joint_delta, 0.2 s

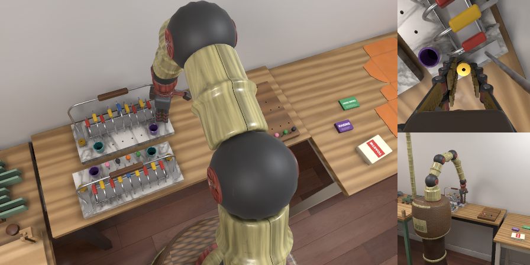R joints 0 37 38 78 3 23 -71, 636 10 33, 5 2 -100, 93 -37 4, 24. Torso joints 412. Base. Camera 85 142 1005, 40 -22 -89, -30 -95 10

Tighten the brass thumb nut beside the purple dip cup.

R500501498501501502564515 B500500500
